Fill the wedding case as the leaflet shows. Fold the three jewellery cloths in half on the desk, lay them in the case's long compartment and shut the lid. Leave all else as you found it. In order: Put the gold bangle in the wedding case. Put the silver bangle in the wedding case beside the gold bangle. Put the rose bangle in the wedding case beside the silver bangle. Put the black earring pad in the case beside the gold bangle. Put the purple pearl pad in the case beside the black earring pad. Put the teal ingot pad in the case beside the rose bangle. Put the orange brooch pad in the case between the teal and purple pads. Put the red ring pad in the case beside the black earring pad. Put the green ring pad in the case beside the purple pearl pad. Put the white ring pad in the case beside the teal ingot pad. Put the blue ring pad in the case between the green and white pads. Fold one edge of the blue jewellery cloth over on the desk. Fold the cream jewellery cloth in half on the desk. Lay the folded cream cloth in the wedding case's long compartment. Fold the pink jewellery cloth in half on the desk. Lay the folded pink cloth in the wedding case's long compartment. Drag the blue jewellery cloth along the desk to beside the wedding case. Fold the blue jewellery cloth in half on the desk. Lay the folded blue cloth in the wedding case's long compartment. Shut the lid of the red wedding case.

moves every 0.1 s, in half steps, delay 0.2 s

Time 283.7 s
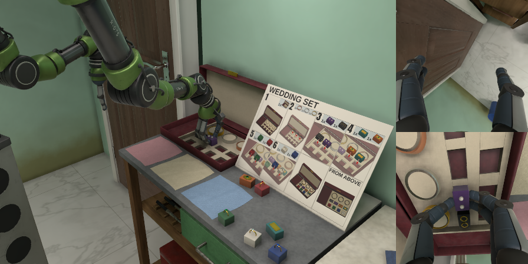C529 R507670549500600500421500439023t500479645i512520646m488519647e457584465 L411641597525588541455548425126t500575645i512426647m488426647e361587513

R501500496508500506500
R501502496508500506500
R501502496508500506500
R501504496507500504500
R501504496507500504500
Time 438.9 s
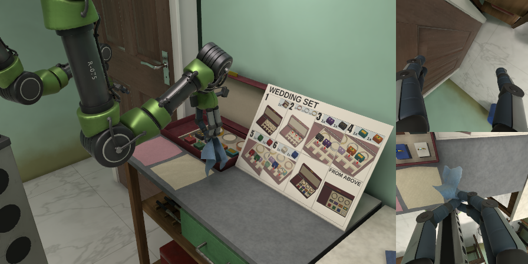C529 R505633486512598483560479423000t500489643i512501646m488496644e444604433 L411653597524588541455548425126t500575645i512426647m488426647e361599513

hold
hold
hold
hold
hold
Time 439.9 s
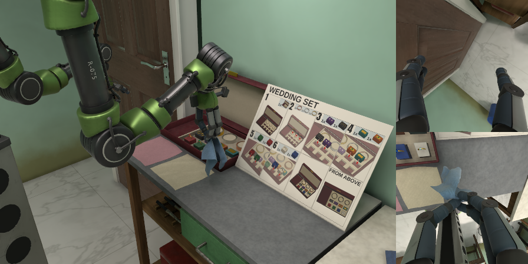C529 R505633486512598483560479423000t500489643i512501646m488496644e444604433 L411653597524588541455548425126t500575645i512426647m488426647e361599513

hold
hold
hold
hold
hold
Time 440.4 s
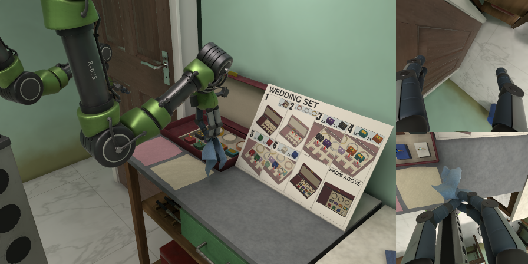C529 R505633486512598483560479423000t500489643i512501646m488496644e444604433 L411653597524588541455548425126t500575645i512426647m488426647e361599513

hold
hold
hold
hold
hold
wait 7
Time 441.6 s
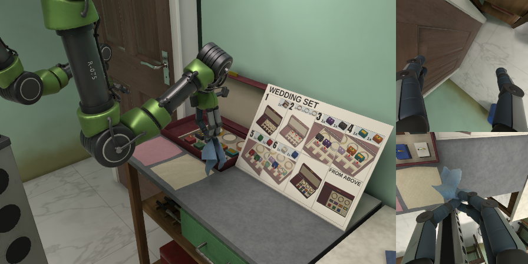C529 R505633486512598483560479423000t500489643i512501646m488496644e444604433 L411653597524588541455548425126t500575645i512426647m488426647e361599513

hold
hold
hold
hold
hold
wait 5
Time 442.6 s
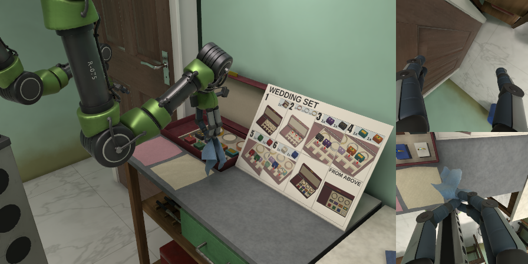C529 R505633486512598483560479423000t500489643i512501646m488496644e444604433 L411653597524588541455548425126t500575645i512426647m488426647e361599513

hold
hold
hold
hold
hold
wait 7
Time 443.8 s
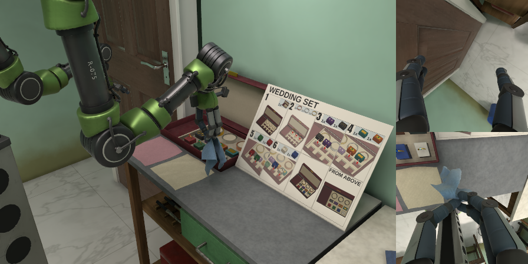C529 R505633486512598483560479423000t500489643i512501646m488496644e444604433 L411653597524588541455548425126t500575645i512426647m488426647e361599513

hold
hold
hold
hold
hold
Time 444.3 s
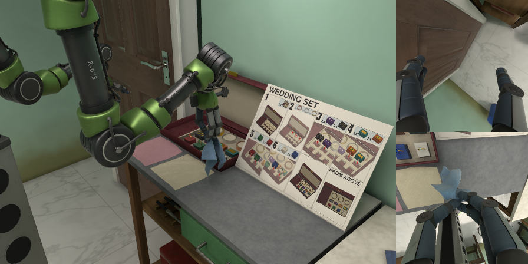C529 R505633486512598483560479423000t500489643i512501646m488496644e444604433 L411653597524588541455548425126t500575645i512426647m488426647e361599513

hold
hold
hold
hold
hold
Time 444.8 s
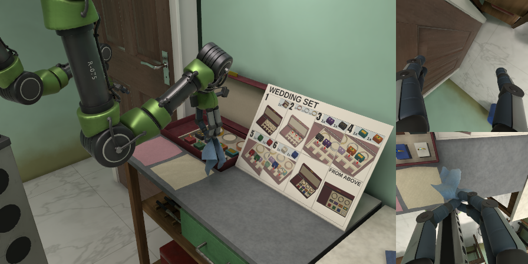C529 R505633486512598483560479423000t500489643i512501646m488496644e444604433 L411653597524588541455548425126t500575645i512426647m488426647e361599513

hold
hold
hold
hold
hold
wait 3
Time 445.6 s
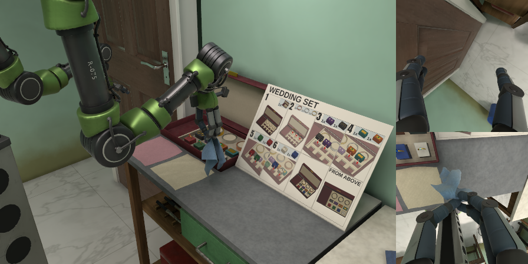C529 R505633486512598483560479423000t500489643i512501646m488496644e444604433 L411653597524588541455548425126t500575645i512426647m488426647e361599513

hold
hold
hold
hold
hold
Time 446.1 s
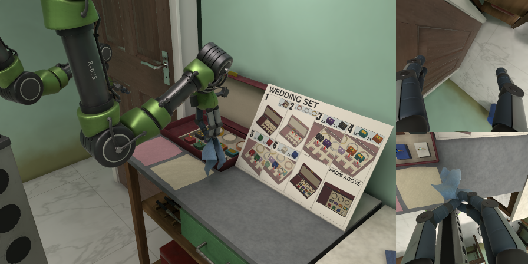C529 R505633486512598483560479423000t500489643i512501646m488496644e444604433 L411653597524588541455548425126t500575645i512426647m488426647e361599513

hold
hold
hold
hold
hold
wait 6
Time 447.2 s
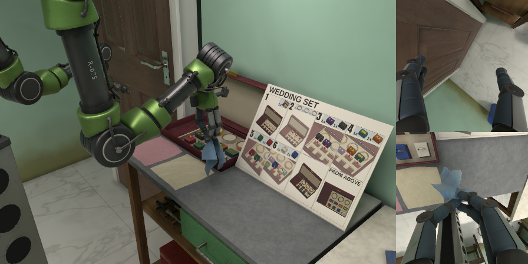C529 R505633486512598483560479423000t500489643i512501646m488496644e444604433 L411653597524588541455548425126t500575645i512426647m488426647e361599513

hold
hold
hold
hold
hold
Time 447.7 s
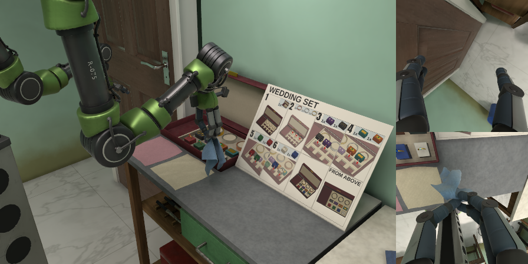C529 R505633486512598483560479423000t500489643i512501646m488496644e444604433 L411653597524588541455548425126t500575645i512426647m488426647e361599513

hold
hold
hold
hold
hold
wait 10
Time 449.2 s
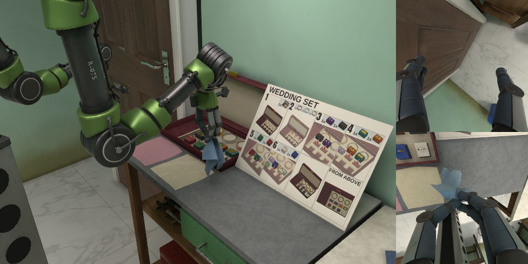C529 R505633486512598483560479423000t500489643i512501646m488496644e444604433 L411653597524588541455548425126t500575645i512426647m488426647e361599513

hold
hold
hold
hold
hold
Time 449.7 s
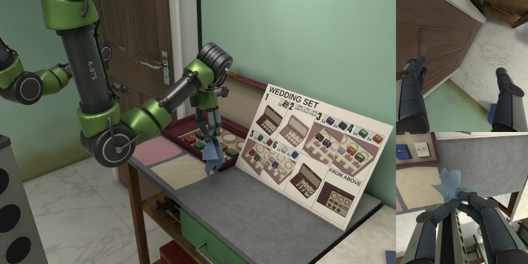C529 R505633486512598483560479423000t500489643i512501646m488496644e444604433 L411653597524588541455548425126t500575645i512426647m488426647e361599513

hold
hold
hold
hold
hold
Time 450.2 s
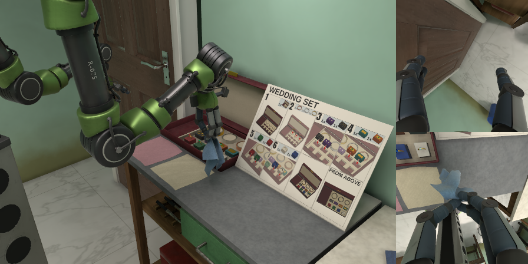C529 R505633486512598483560479423000t500489643i512501646m488496644e444604433 L411653597524588541455548425126t500575645i512426647m488426647e361599513

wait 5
R498502501
R498508501
R496520501502500499500
R496530501502500501500
R498540499503500503500
R501544496505500503500
R507544488505500503500
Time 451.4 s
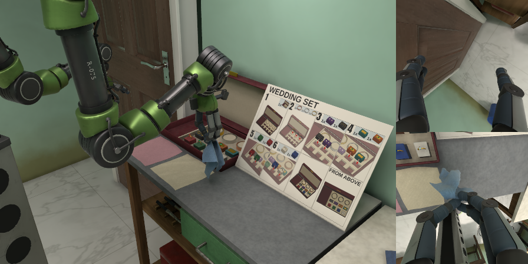C529 R505636487512598484560480423000t500489643i512501646m488496644e443605432 L411653597524588541455548425126t500575645i512426647m488426647e361599513

R511540480
R517534471504500501500
R522530465504500501500
R525530462505500503500
R527528462
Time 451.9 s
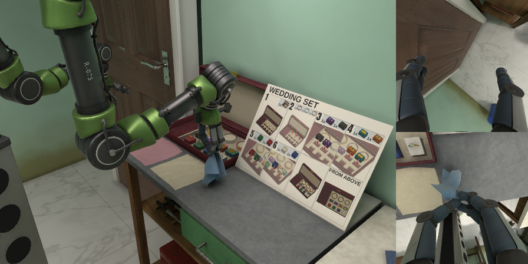C529 R507646484510599487560484422000t500489643i512501646m488496644e441605431 L411653597525588541455548425126t500575645i512426647m488426647e361599513

R527528462503500503500
R527528462
R525530462502500501500
R525530462502500501500
R525528462504500501500
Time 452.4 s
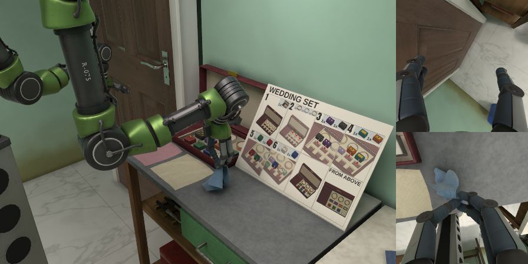C529 R513653476507599490561487421000t500489643i512501646m488496644e442605431 L411653597525588541455548425126t500575645i512426647m488426647e361599513

R525528462505500503500
R525528460
R527526460502500501500
R527524460502500501500
R527524460
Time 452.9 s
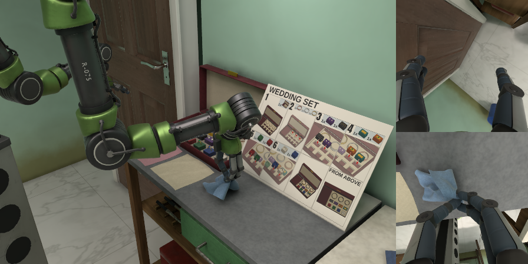C529 R519659468505600493561491421000t500489643i512501646m488496644e444604431 L411653597525588541455548425126t500575645i512426647m488426647e361599513

R527526460502500501500
R527524460
R529522459502500501500
R527520460
R529520459
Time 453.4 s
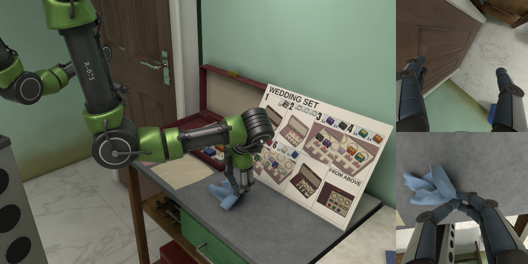C529 R525665459504600495561493421000t500489643i512501646m488496644e449604431 L411653597525588541455548425126t500575645i512426647m488426647e361599513

R528518458
R528514458500500500500
R528510458
R527510460
R524508465
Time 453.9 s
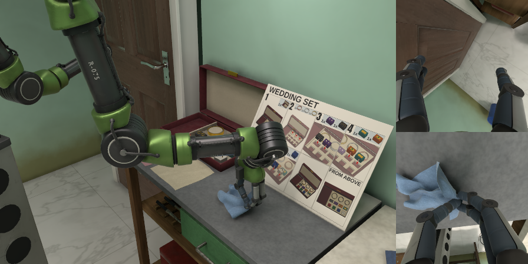C529 R532670450503600496561495421000t500489643i512501646m488496644e455603431 L411653597524588541455548425126t500575645i512426647m488426647e361599513

R516506475
R510502483
R504500491
hold
hold
